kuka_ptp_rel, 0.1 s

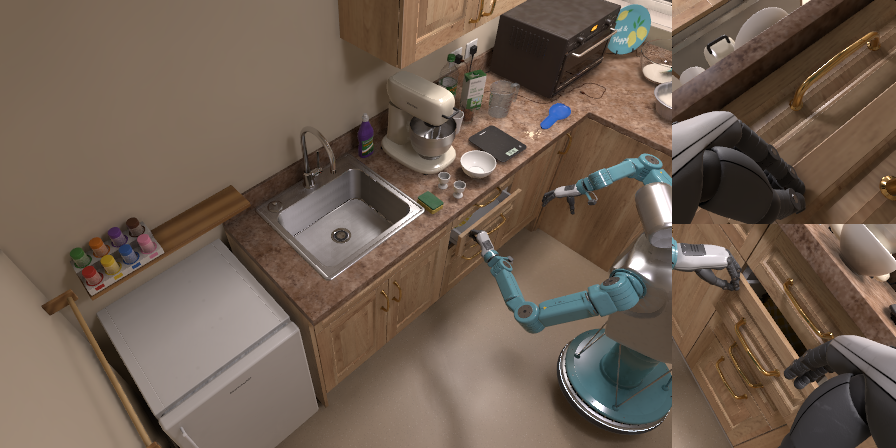R joints 109 38 -75 120 64 -84 59, 558 -86 840, -2 -1 -100, 93 37 -2, 96, tips 15 -12 123, 21 105 124, 4 106 125. L joints 61 39 -61 82 111 27 -55, 758 195 704, 81 -22 -55, -53 13 -84, 0, tips 15 -41 124, 22 -51 125, 4 -47 124. Torso joints 84. Base. Camera 4 1466 2399, 54 -38 -75, -63 -78 -6

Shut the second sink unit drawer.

L: PTP_REL {A1 0.25, A2 -0.33, A3 0.04, A4 -0.65, A5 -0.40, A6 -0.27, A7 0.43}
L: GRIP(0.3)
